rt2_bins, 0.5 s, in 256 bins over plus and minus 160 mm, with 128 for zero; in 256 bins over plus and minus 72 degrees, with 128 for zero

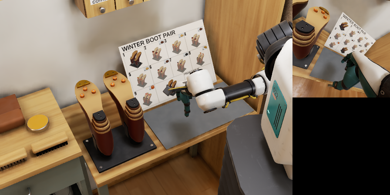R 220 -409 942, 0 0 -100, 21 -98 0, 47, tips 15 4 124, 15 89 125, 6 44 74, -10 40 66, -21 39 60. Base. Camera 368 581 1912, -1 -73 -68, -100 6 -4

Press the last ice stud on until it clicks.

0 99 137 112 128 128 128 131 128 128 128 128 128 128 128 128 128 128 128 128 128 128 128 128 128 128
